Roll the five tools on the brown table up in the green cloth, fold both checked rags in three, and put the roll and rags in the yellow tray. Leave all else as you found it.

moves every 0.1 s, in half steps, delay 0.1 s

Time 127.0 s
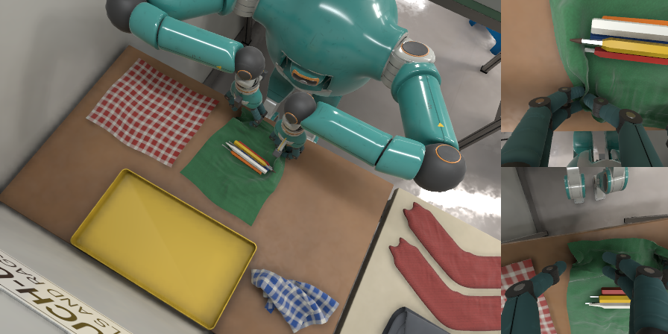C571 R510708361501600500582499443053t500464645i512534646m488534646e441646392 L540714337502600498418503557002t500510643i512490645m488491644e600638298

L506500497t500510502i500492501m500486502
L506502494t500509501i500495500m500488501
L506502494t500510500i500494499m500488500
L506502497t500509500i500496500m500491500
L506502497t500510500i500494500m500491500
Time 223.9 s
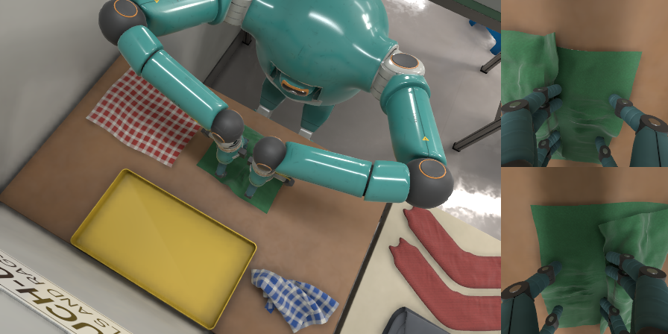C571 R501713326505600501550497587066t500457645i512540647m488539646e444636373 L520714313499600505451504413071t500546646i512458647m488458647e590636290

R500504503 L503504503i500497500
R501504504t500494500i500504500m500505500 L503504503t500507499i500496500m500495500
R501502504i500503500 L503504503t500505499
R503502503t500495500i500505500m500504500 L503502503t500506499i500495500m500496500
Rm500504500 L503502503t500504500
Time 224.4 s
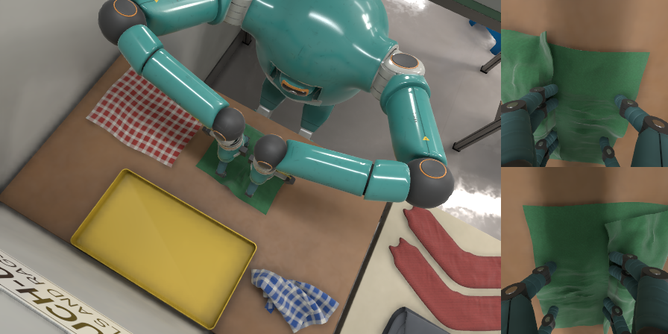C571 R501713327504600501550497587079t500449645i512545647m488545646e443635373 L521714315499600505450504413084t500554645i512453647m488453647e590636290

R501504504t500495500i500504500m500505500 L503502503t500505500i500495500m500495500
R501502504t500497500i500503500 L504504504t500503500
R501502504t500496500i500504500m500505500 Lt500504500i500496500m500495500
R501504504 L503502503t500502500
Rt500498500m500504500 L503502503
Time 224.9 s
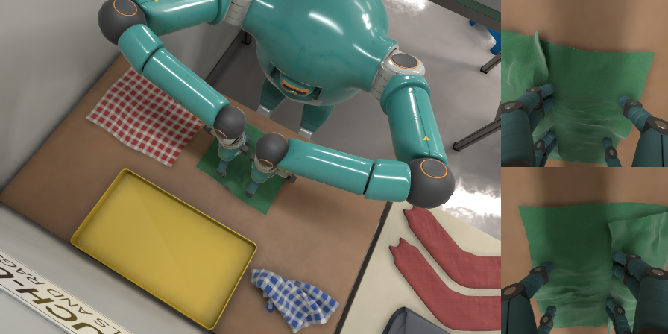C571 R502713328505600501550497587088t500444645i512550647m488550646e443635373 L521714316499600506450504413094t500559645i512447647m488448647e590636290

Rt500500499 Lt500499500m500497499
Rt500501500
Rt500502500m500502500 Lt500497501m500499500
Rt500503501 Lt500497501
Rm500501500 Lt500496501
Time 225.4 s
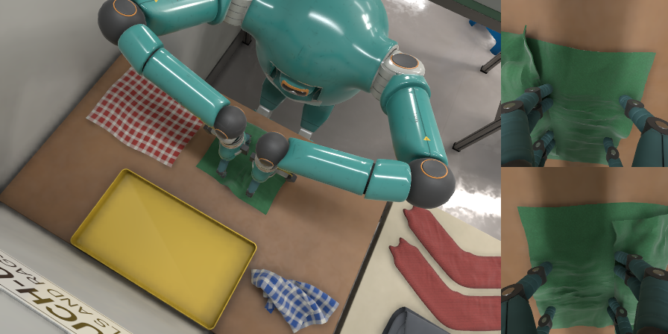C571 R502714328505600501550497587092t500443645i512551647m488552647e443635373 L522714316499600506450504413098t500560645i512446647m488445647e591636290

Rt500504501m500499500 Lt500495501
Lt500495501
Rt500502501i500503500m500501500 Lt500495501i500501500
R500502503 L501504501t500497501i500500499
R501502504m500502500 L503504503t500499500i500498500m500499500
R503504506t500499500i500503500m500503500 L503504506t500502500i500495500m500497500
R503504506t500501500i500502500m500502500 L503504506t500501500i500497500m500498500
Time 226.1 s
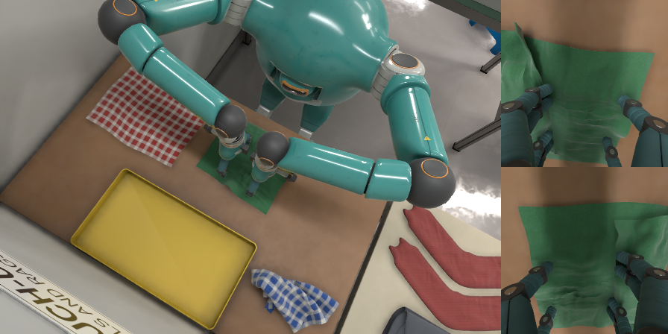C571 R502713328504600501550497587092t500444646i512554647m488553647e443635373 L522714316499600505450504413096t500558646i512446646m488444647e591636290

R503502506t500498500i500504500m500505500 Lt500504500i500495500m500495500
R501502504t500499500i500501500m500503500 L503504503t500501500i500499500m500498500
R501502504t500495500i500504500m500507500 L503504506t500505500i500495500m500495500
R503502506t500498500i500501500m500504500 L503502506t500502500i500499500m500499499
R503502506t500493499i500505499m500509499 Lt500505500i500495500m500495499
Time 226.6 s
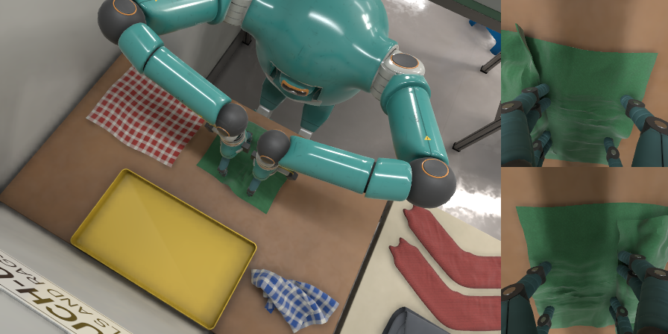C571 R503713329504600501550497587099t500441645i512557647m488557647e443635373 L522714317499600505451504413105t500563645i512441647m488441647e591635290

R501502504t500496500i500502500m500502500 L503504503t500502501i500499500m500498500
R501502504t500492499i500506499m500506499 L503504503t500506500i500495500m500494500
R501502504t500495500i500501500m500502500 L503504503t500502500i500499500m500499500
R501504504t500492499i500505500m500507499 L503504503t500506499i500494500m500495500
Rt500497500i500501500m500504499 L503504503t500503500i500498500m500498500
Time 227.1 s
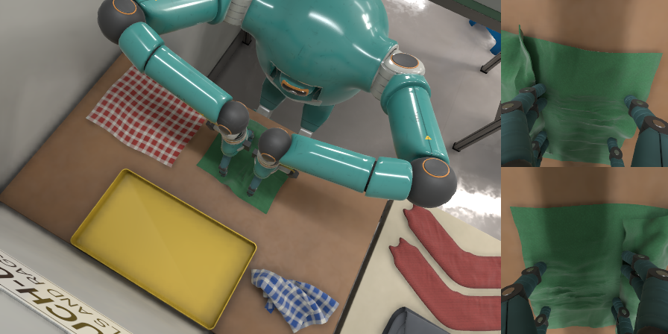C571 R503713331505600501550496587112t500433645i512562646m488563647e443635374 L523714319499600505450504413116t500569645i512435647m488435647e591635290

R501502504t500494499i500506500m500510499 L501504504t500505500i500495500m500492500
R503502506t500499500i500501500m500507499 L501502504t500501500i500499500m500495499
R503502506t500496500i500506500m500512498 L501504504t500503500i500495500m500491499
R501502504t500498500m500512497 L503504503t500502500m500493499
R500502503t500500501m500505499 Lt500500501m500496500
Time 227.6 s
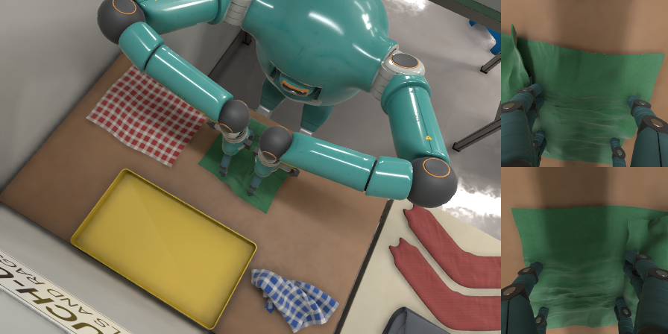C571 R504714332505600502550496587123t500428645i512567646m488569647e443635374 L524714320499600505451504413126t500573645i512430647m488429647e591635290

Rt500502501m500499500 Lm500502500
R500502500t500503502m500496501 L500504500t500498501
Rm500496501 L500504500t500498501
Rt500504502
R500504500 Lt500497501
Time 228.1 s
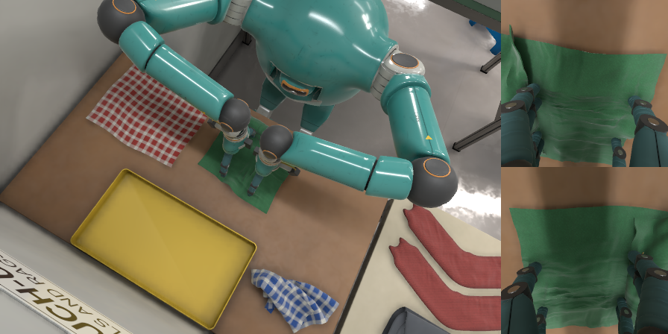C571 R504713332504600501550497587126t500427645i512571646m488572646e443635374 L524714320499600505450504413126t500574645i512427647m488427646e591635290

Ri500498500m500497500 Li500501500m500502500
R500502500t500502501i500498501m500498501 Lm500502501
R499502499t500506502i500495502m500495502 L500502497t500494502i500504501m500505501
R496500496503500497500t500510503i500493502m500493502 L499498496503500497500t500490503i500507502m500507502
R494496494506500497500t500504500i500498500m500498500 L496496493t500489503i500507502m500507502
R493496496506500497500t500501500 L496496493504500499500t500501499i500498499m500499499
R493496496504498496500t500497498i500504498m500503498 L499496493506500497500t500503499i500497499m500498499
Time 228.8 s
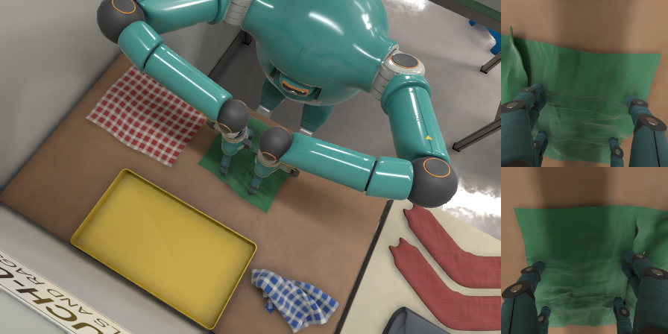C571 R504713331505600502550495587115t500432647i512565648m488564648e443635374 L523714319500600506451505413116t500567647i512433648m488434648e591635290

R494494494t500506499i500494499m500494499 L499494490t500500499i500500499m500501500
R494494494503500500500t500511499i500490499m500489499 L497494491t500497499i500503499m500503499
R493494496503500500500t500512500i500489500m500488500 L497494491t500489499i500510499m500510499
R493494496t500509500i500489500m500490500 L499494490t500489499i500510499m500509499
R492496497t500506500i500495500m500495500 L499494490501498499500i500511499m500511499
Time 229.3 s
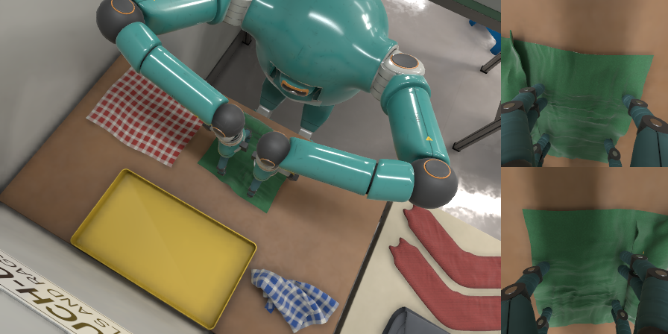C571 R502711330507600505549492587100t500441646i512558647m488557646e442635374 L523712317501600508451508413111t500565646i512436647m488437647e592635290

R492496497t500505500i500495500m500496500 L499494490t500494500i500509500m500505500
R492496497t500496500i500499500 L499496490t500496500i500505500m500505500
R492496497501500499500t500495500m500499500 L502496490t500500501i500501500m500502500
R490496496t500502500i500499500 L502496490i500504500m500506500
R490494496i500497500m500497500 L499496490t500499499i500502500m500502500
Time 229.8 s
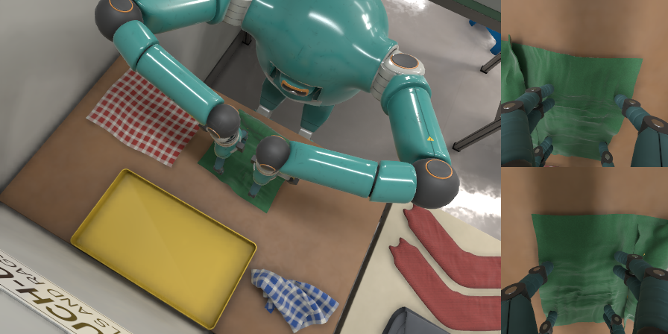C571 R500710329507600506549491587091t500443646i512552647m488551647e441636375 L523711314501600509451509413090t500554646i512448647m488448646e592635290

R492496497t500503500i500499500m500499500 L499496490501500499500t500498499i500501500
R493496496t500503500i500499500m500498500 L499496490t500496499i500503500m500503500
R493498496t500500499i500499500 L499498490t500496500i500505500m500506500
R493498496t500509500i500491500m500490500 L499498490t500488500i500512500m500512500
R490498496t500511500i500488500m500488500 L499498490499502501500t500489500i500512500m500512500
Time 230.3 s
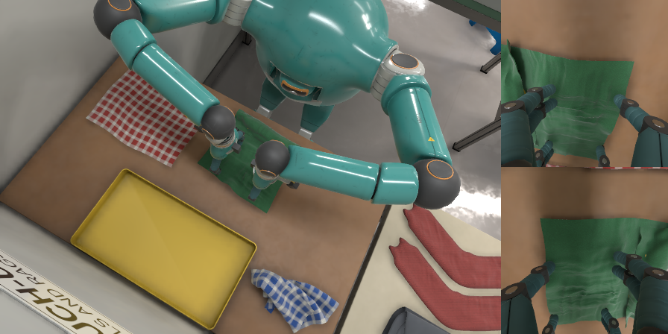C571 R497709328508600506549491587085t500448646i512550647m488549646e441636376 L523710311502600510451509413083t500552645i512451646m488452646e593636290

R490498496500500503500t500511500i500488500m500488500 L499498490496502501500t500491500i500512500m500512500
R492500494t500508500i500488500m500488500 L499500490t500494500i500511500m500506500
R492500494t500505500i500495500m500495500 L499500490497500500500t500494500i500505500m500505500
R492500494499500501500t500508500i500495500m500495500 L497500489497498500500t500491500i500505500m500504500
R493500496t500505500i500496500m500497500 L497500489497500500500t500497500i500502500
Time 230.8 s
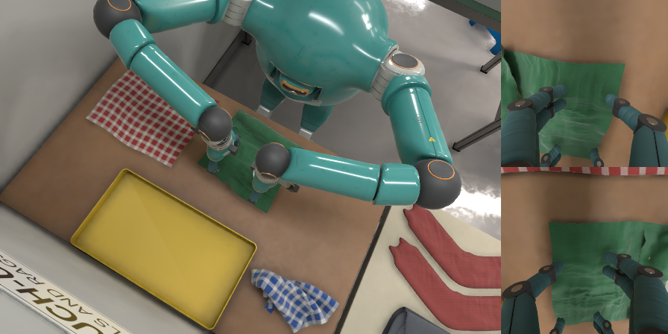C571 R495709327506600506549492587057t500460646i512535647m488534647e440636377 L522710309502600507451507413056t500539646i512467647m488466647e593636289

R493500496500500503500t500505500 L499502490497500500500i500501500m500501500
R492500494500500503500t500502500i500498500 L499502490497500500500t500498500i500501500m500501500
R493500493t500506499i500496499m500496499 L497500491497500500500t500494499i500504499m500503499
R494500497499500501500t500501500i500499500m500499500e503494500 L499500493497500500500t500496500i500501500m500501500
R497500500t500501500e503494500 Lt500497500i500503500m500503500
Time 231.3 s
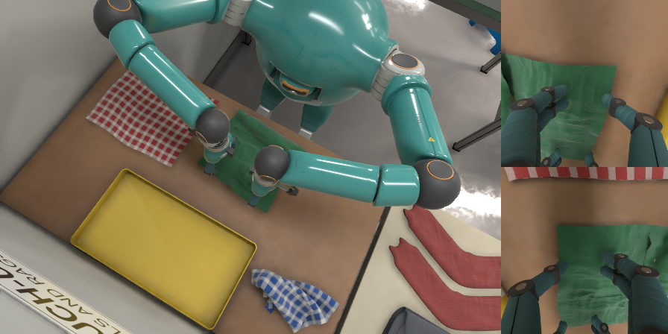C571 R493709325505600505549493587047t500467646i512531647m488531646e440636376 L522710306501600505451505413047t500533645i512469646m488469646e593636290

R500500500e503494500 Lt500501500i500499500m500500501
Re501500499 Lt500501500i500499500
Lm500499500
hold
R499500499 L499500499
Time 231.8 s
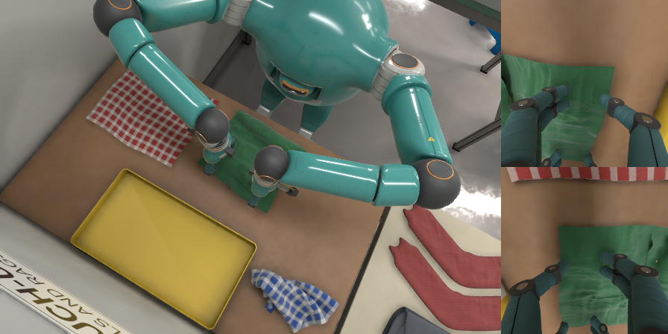C571 R492709325504600505549494587045t500468646i512530647m488530647e441635377 L522710305501600504451504413045t500532645i512470646m488470647e593636290

R499500496 L497500497 B498500500
R496500493 L496500493 B496500500
R494500491 L494500491 B494500500
R493500487 L493500487 B492500500
R492500483 L490500484 B491500500
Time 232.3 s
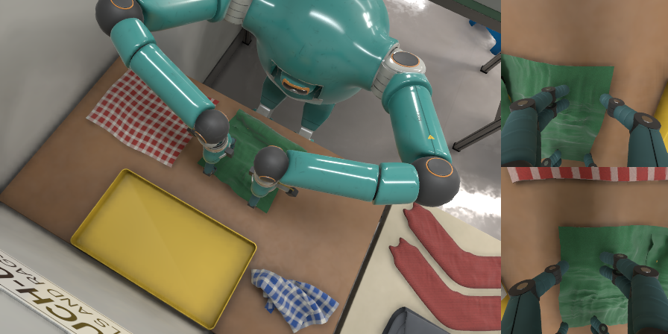C571 R492709325504600505549494587045t500468646i512530647m488530647e441636378 L522710305501600504451504413045t500532645i512470646m488470647e593636291

R490500481 L489498483 B489500500
R488500479 L489500480 B488500500
R488500479 L486500477 B487500500
R488500476 L485500476 B486500500
R485500473 L485500473 B485500500
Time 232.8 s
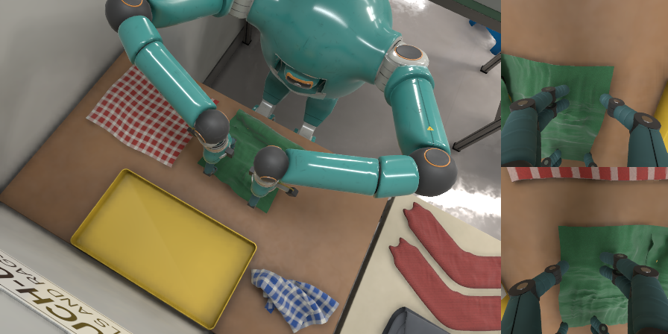C571 R492709325504600505549494587045t500468646i512530647m488530647e445637381 L521710305501600504451504413045t500532645i512470646m488470647e594637296

R485500473 L485500473 B485500500
R485500473e509502489 L485498473 B484500500
R483500472e509500489 L483500472e484500504 B484500500
R483498472e509502489 L485500473 B484500500
R483500472 L482498473 B484500500
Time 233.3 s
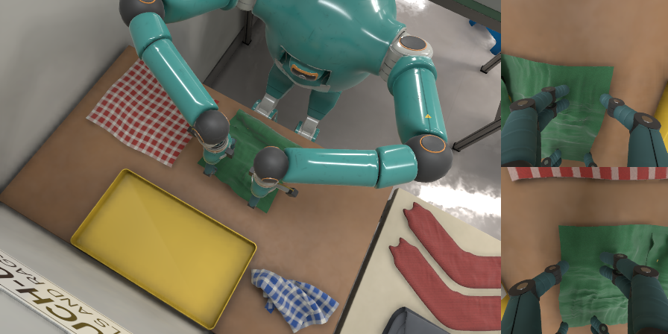C571 R492709325504600505549494587045t500468646i512530647m488530647e451639385 L522710305502600504451505413045t500532645i512470646m488470647e594639303

R483502472 L483500472 B484500500
R486500474 L486500474 B485500500
R486500474 L488500476 B485500500
R486500477 L486500477 B486500500
R489500480 L486500480 B488500500
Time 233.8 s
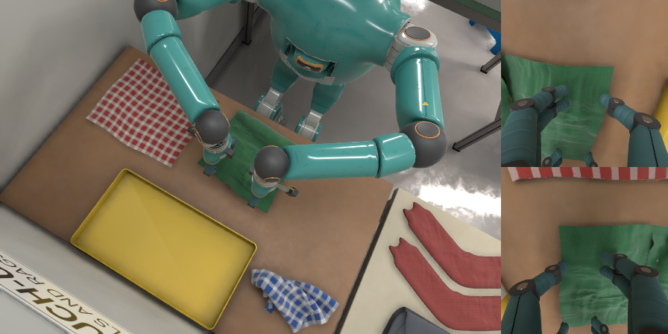C571 R492709325504600505549494587045t500468646i512530647m488530647e458641389 L522710305501600504451504413045t500532645i512470646m488470647e594640311

R490500481 L487500481 B490500500
R492502483 L492500483 B491500500
R492502486 L493500487 B492500500
R493500490 L494500491 B494500500
R496500493 L496500493 B496500500
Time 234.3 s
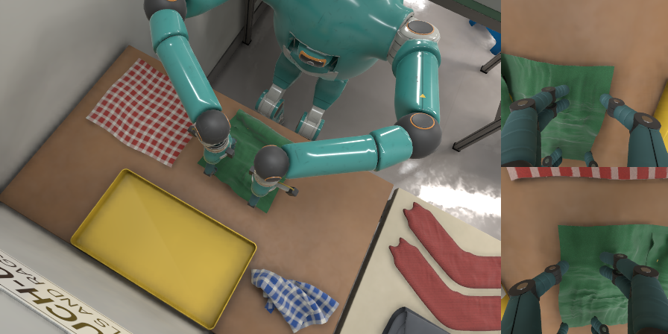C571 R492709325504600505549494587045t500468646i512530647m488530647e462642391 L522710305501600504451504413045t500532645i512470646m488470647e594642316

L497502494
R499500499
hold
hold
hold
R500504500 L500502500
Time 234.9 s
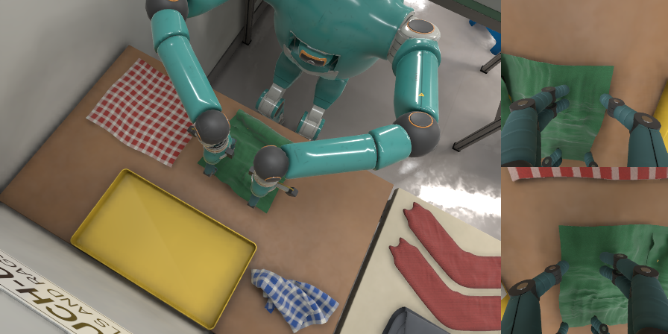C571 R492709325504600505549494587045t500468646i512530647m488530647e463643392 L521710305501600504451504413045t500532645i512470646m488470647e594642317

R500508500 L499506499
R500514500499500501500 L499514499499500501500
R500518500496500501500 L499518499
R500516500 L500516497497500500500
R499510499 L499510499
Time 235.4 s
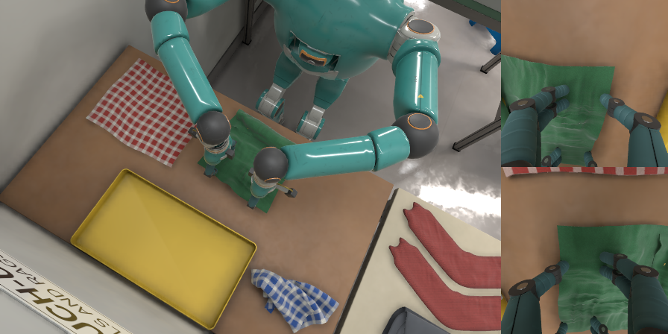C571 R492712325503600503549496587045t500468646i512530647m488530647e463644392 L521713305501600503451503413045t500532645i512470646m488470647e594643317

R500504500
R500502500
hold
hold
L500502500
R500504500 L500504500
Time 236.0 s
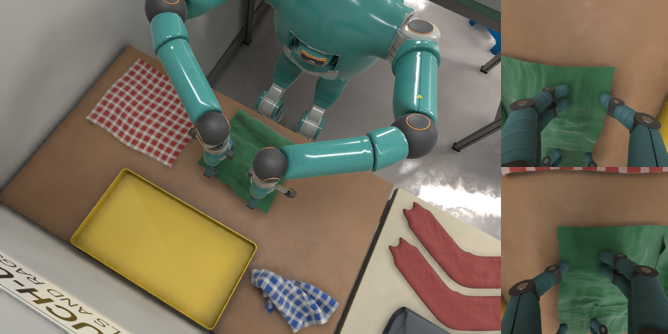C571 R492713325503600503549496587045t500468646i512530647m488530647e462644392 L521714305501600502451503413045t500532645i512470646m488470647e593644317

R500506500 L500506500
R501508501 L500508500
R501510501 L500510500
L500510500
R500508500 L500510500
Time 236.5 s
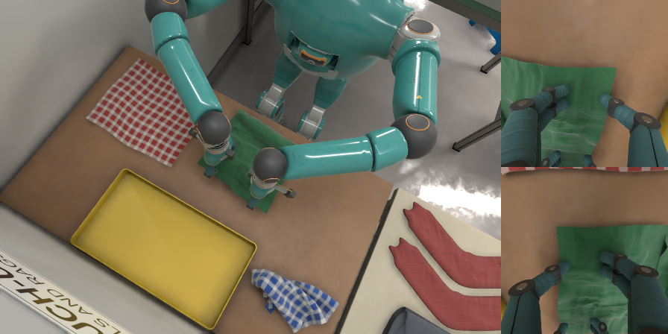C571 R492713325503600502549497587045t500468645i512530647m488530647e462645392 L521715305501600502451502413045t500532645i512470646m488470647e593644317

hold
Lt500500501
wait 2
R499510501500500500500
R499510501499500501500 L501510501500500500500
R500508500499500501500 L501510501499500501500
hold
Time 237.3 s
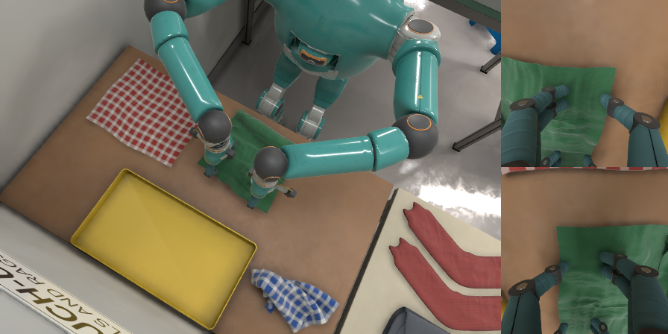C571 R492713325502600500549499587044t500469645i512530647m488530647e462644393 L521715305500600501451500413044t500532646i512470646m488470646e594644317

Rt500499501 Lm500499501
Li500499501
hold
R499508501
hold
R500508500500500500500
R500508500497500503500 L500510500501500499500i500498501
Lm500498501
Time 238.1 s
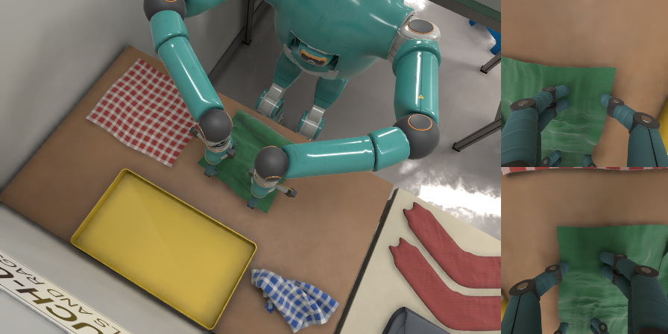C571 R492713325501600499550500587044t500469646i512530647m488530647e461644393 L521715305499600501451500413044t500532646i512470646m488470646e594644317

Rt500499500
Rt500499500m500501500
hold
L500510500
Li500498500
Ri500501500
R499510501t500504499i500498500m500498500 Lt500496499i500502500m500502500
R500510503t500511498i500492499m500492499 L501510501501500499500t500491498i500507499m500507499
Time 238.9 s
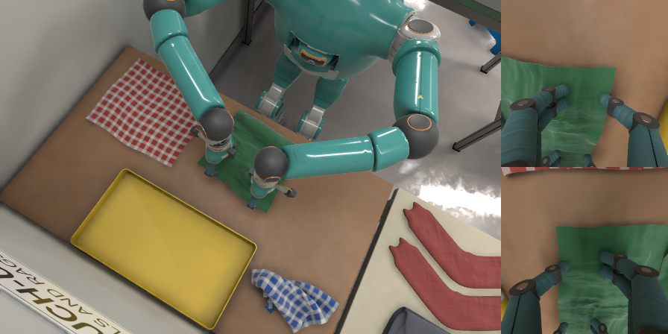C571 R492713325500600498549502587045t500468646i512530646m488530646e461644393 L521715305500600501451501413045t500531646i512469647m488470647e594644317

R501508504t500521494i500485497m500485497 L503508503t500482495i500514497m500514497
R500508503t500529488i500477493m500477493 L503508503t500474490i500522494m500521494
R500508503t500526488i500478493m500478493 L503508503t500473488i500523492m500523492
Rt500514495i500486496m500486496 Lt500483493i500516495m500516495
R501502504t500501503i500496501m500496501 L501502504t500495500i500507499m500507499
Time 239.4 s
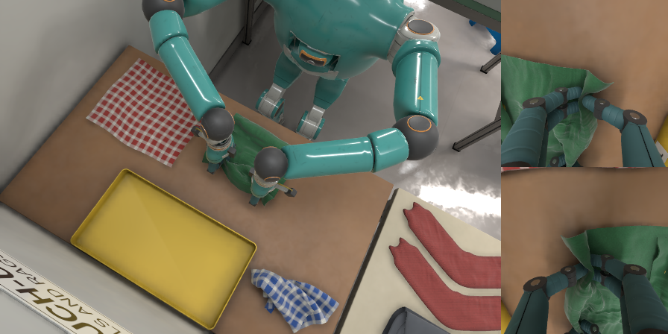C571 R493715326500600498549501587000t500497636i512509641m488509641e461644394 L522716306500600502451502413000t500504636i512492641m488491641e594644317

R501504504t500496505i500500502m500500502 L501504504t500502504i500501502m500502502
R501506504t500495505i500501502m500501502 L501508504t500504504i500500502m500500502
R501508504t500495504i500502502m500502502 L503510503501500499500t500505504i500498502m500499502
R501508504t500496503i500503503 L504510504t500503503i500498502
R503510506t500496503m500503503 L504510504t500503503i500496503m500497503
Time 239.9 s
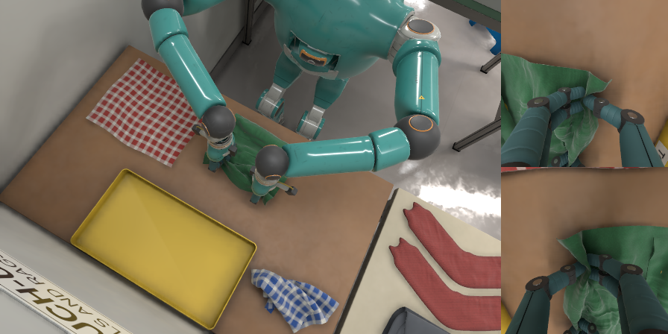C571 R493714327500600498549502587000t500493641i512508643m488508643e460644394 L522716307500600502451502413000t500507640i512493642m488493643e595644317

Rt500500501i500500501m500500501 L504512504t500498500i500501501m500501501
R503510506t500505499i500497500m500496500 L503512506t500492498i500505499m500505499
Rt500512495i500491497m500491497 L503512506t500485493i500511496m500511496
R503510506t500515492i500489495m500489495 L504510504t500484492i500511495m500511495
R503510506t500520488i500484493m500485492 L504510504t500480489i500515493m500515493
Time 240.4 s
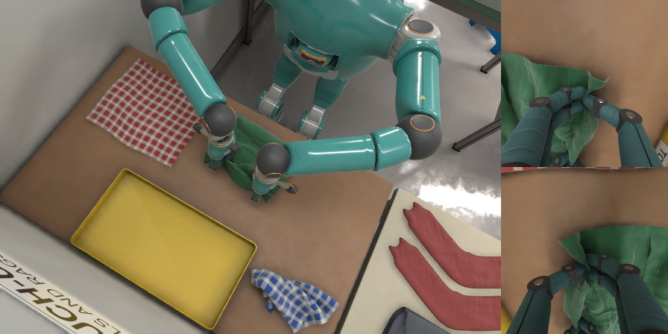C571 R494714328500600498549502587000t500494642i512506643m488506644e460644395 L523716308500600502451502413000t500506641i512494643m488494643e595644316

R503508506t500521487i500484492m500484492 L504510504t500479488i500516492m500516492
Ri500484492 L504510504m500517492
Ri500484492m500484492 Lt500479487i500517492
Rt500521487
hold
hold
R501510501
L501510501
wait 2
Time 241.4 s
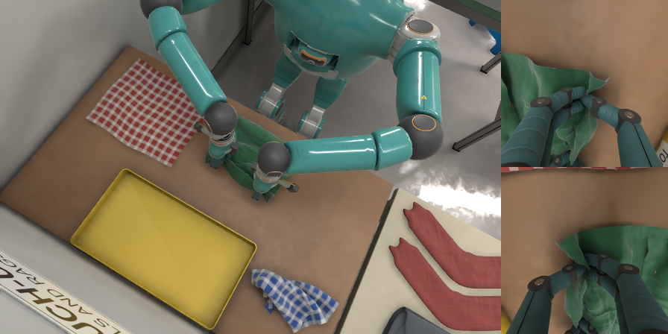C571 R494714328500600498550502587000t500495642i512506643m488506643e460644395 L523716308500600502451502413000t500505642i512494644m488494644e596644316

hold
R501504501 L501504501
R500498503 L501496501500502500500
R500486503 L503482503499502501500
R503470503i500483492 L504466504497500503500i500517491
R504460507 L507456507497500503500m500517491
R504458510 L507454510497500503500
R507458513m500483492 L508452514
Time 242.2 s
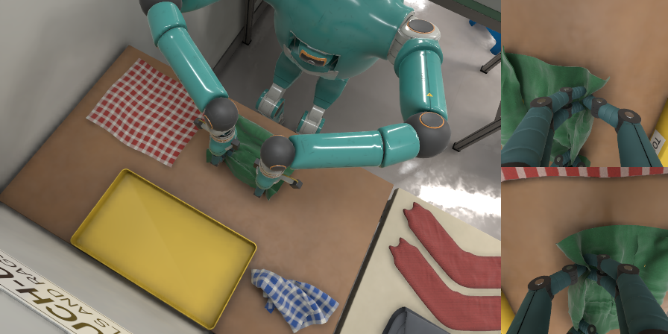C571 R495709330500600498549501587000t500495642i512506644m488506644e459641396 L524709309499600500450500413000t500505642i512494644m488494644e598640317

R510460516501498501500e503472511 L511454520
R512462521 L515456524499500501500
R512464524499500501500t500522487 L518462527
R515466527 L518464530
R515470530m500483491 L518466533499500499500
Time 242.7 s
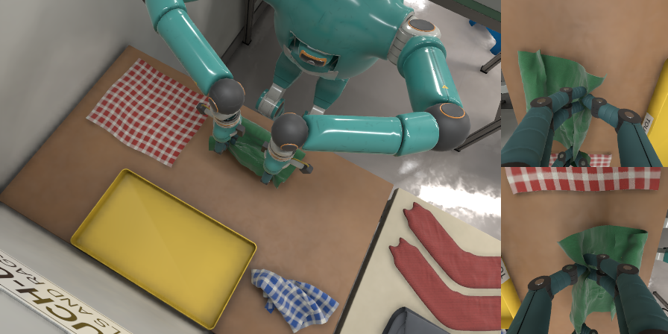C571 R497698334499600498549502587000t500495642i512506644m488505644e459635400 L527697315497600498451497413000t500505642i512494644m488494644e603634318

R518474533499500501500t500522486i500482491 L521472536
R519478534 L524476538500500500500
R521482536 L525480540499500501500e524476507
R521486536500500500500 L524484541
R519490534 L522488537
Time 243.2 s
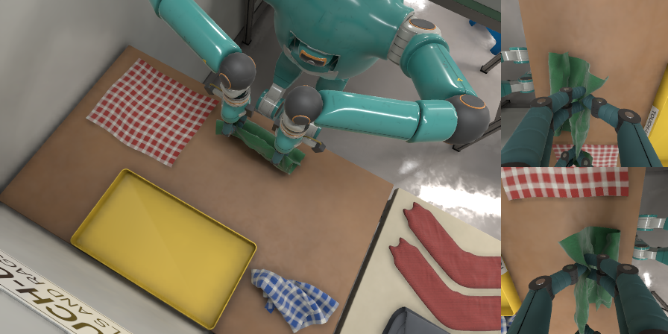C571 R502691343499600497549503587000t500495642i512506644m488505644e457631405 L533689325497600497450496413000t500505642i512494644m488494644e609628320

R515494530500500500500e497484517 L518494533
R510496521e500486511 L514496523
R507498513e500494506 L508498514500500500500
R504500507500500500500e499500501 L504498507
hold
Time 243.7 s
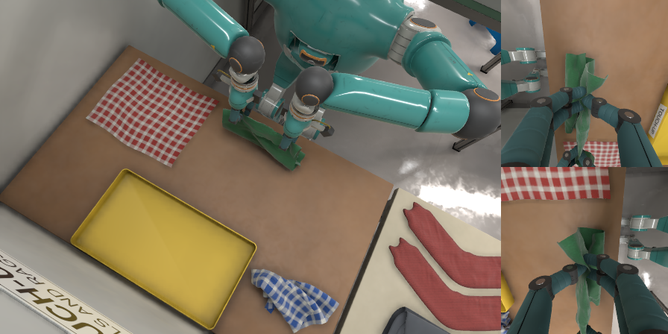C571 R506689350499600496549504587000t500495642i512506644m488505644e457628408 L537687333497600497451495413000t500505642i512494644m488494644e612625321

L500500500
hold
hold
hold
R501500501 L501500504
R504500507 L504500510
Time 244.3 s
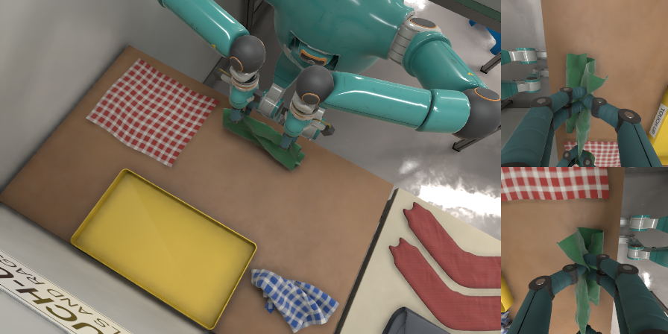C571 R507689351499600496549504587000t500495642i512506644m488505644e457628408 L537687333497600497450496413000t500505642i512494644m488494644e613625321

R510500516499500501500 L510498519
R514500523 L514498526499500501500
R517502526 L518502533
R518506527499502501500 L519506537
R518510530 L521512538
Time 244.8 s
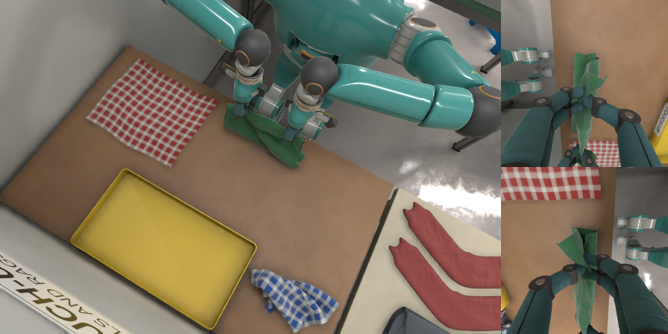C571 R509690355498600495549505587000t500495642i512506644m488505644e456627409 L540687338496600496450495413000t500505642i512494644m488494644e614624321

R518514530497500500500 L522516537499500501500
R517516528 L519518534
R515518527e500496506 L518522533
R514522526500500500500 L518526530e500496503
R512524524 L517528528500500500500
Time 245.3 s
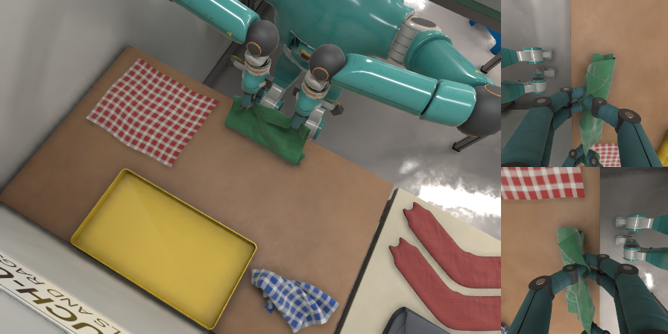C571 R514694363498600494549507587000t500495642i512506644m488505644e455626411 L546692348496600495450493413000t500505642i512494644m488494644e616624321

R512526521 L515530527499500501500
R511530520499500501500 L515536524
R511530517 L512538521
R510530516 L510538519500500500500
R507530513 L508536514499500501500
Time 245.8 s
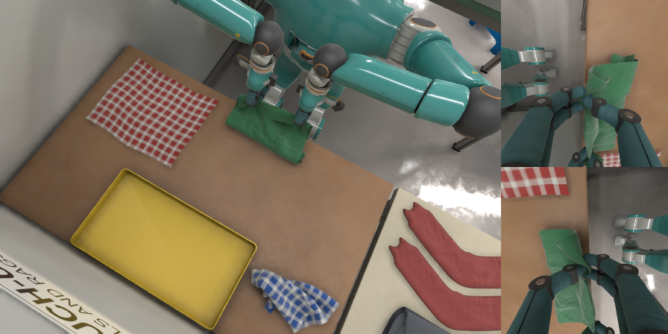C571 R517701368497600493549508587000t500495642i512506644m488505644e456628409 L550700355495600494451492413000t500505642i512494644m488494644e614624321

R506526511 L507532510
R504518507 L506524509
R501512504499500501500 L503514506
hold
hold
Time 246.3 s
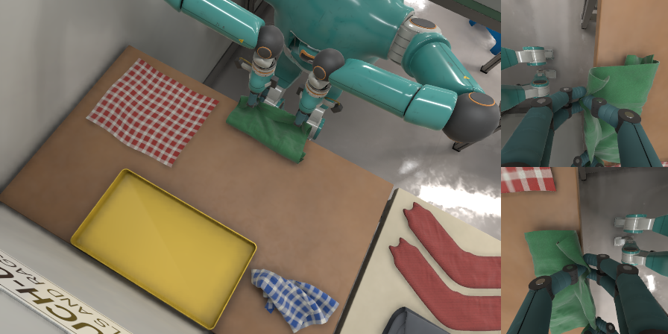C571 R519707371496600492549509587000t500495642i512506644m488505644e456630407 L551708358495600493451492413000t500505642i512494644m488494644e612627320

hold
hold
R501502501501500499500t500518490i500486493m500486493 L501504501t500483491i500513494m500514494
R504506504t500515492i500488495m500489495 L504506504t500485492i500511495m500512495
R506508506501500499500t500510495i500492497m500493497 L503508506500500497500t500490495i500507497m500508497
R504506507501500499500t500498500i500502500m500502500 L503508506t500502500i500498500m500498500
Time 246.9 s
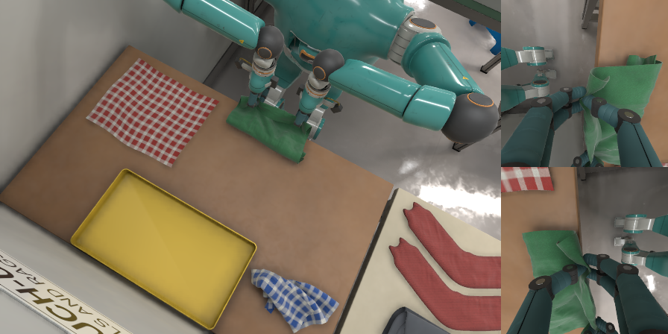C571 R519708371497600493549508587000t500495642i512506644m488506644e455630407 L552709359495600493451492413000t500505642i512494644m488494644e612627319

R503506506501500499500t500490503i500508502m500508502 L503508506501498499500t500510503i500492502m500492502
R503506506501500499500t500489503i500509502m500509502 L503508506t500512503i500490502m500490502
R504508504503500497500t500487503i500510502m500511502 L503510506504500499500t500512503i500489502m500490502
R504508507t500494501i500506501m500506501 L504508507i500493501
R506506511504500499500t500495500i500505500m500506500 L507506510504500496500t500505501i500495501m500495501
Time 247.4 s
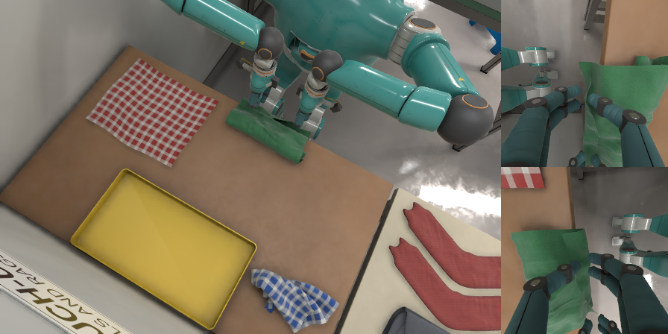C571 R520710373498600494549506587013t500484645i512514646m488514646e455632407 L553711360496600495451494413013t500516645i512485646m488485646e610629319

R508504517507498496500t500497500i500504500e503498500 L510504516507500496500t500504500i500496500m500496500
R511504520509498494500t500496500i500505500m500504500 L508504517507500496500t500504500i500496500m500496500e499496501
R513504519509500494500t500496500m500504500 L510502519507500496500m500496500
R513504519507500496500t500496500i500504500m500504500 L510502519507500496500t500504500i500496500m500496500
R511502520507500496500t500496500i500504500m500504500 L511502517509500494500t500504500i500496500m500496500
